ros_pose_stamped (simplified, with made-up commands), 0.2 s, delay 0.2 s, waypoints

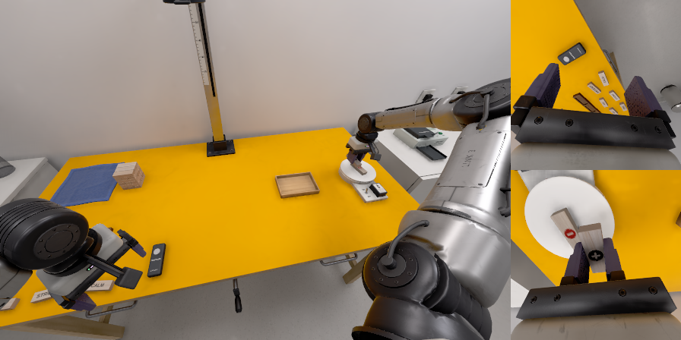R 130 -798 110, 0 0 -100, 75 67 0, 24. L 498 -26 234, 0 0 -100, 0 100 0, 94. Base. Camera 201 -70 631, 36 -61 -71, -86 -50 0
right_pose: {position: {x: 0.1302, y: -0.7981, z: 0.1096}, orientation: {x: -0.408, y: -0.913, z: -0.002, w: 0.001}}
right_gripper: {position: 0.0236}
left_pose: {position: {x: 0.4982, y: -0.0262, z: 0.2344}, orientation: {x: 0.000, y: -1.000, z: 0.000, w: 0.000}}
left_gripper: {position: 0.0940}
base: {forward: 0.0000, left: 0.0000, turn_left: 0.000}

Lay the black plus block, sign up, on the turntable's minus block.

right_pose: {position: {x: 0.1216, y: -0.8031, z: 0.1046}, orientation: {x: -0.407, y: -0.914, z: -0.002, w: 0.001}}
right_gripper: {position: 0.0138}
left_pose: {position: {x: 0.4990, y: -0.0265, z: 0.2337}, orientation: {x: 0.000, y: -1.000, z: 0.000, w: 0.000}}
base: {forward: 0.0003, left: 0.0002, turn_left: 0.000}
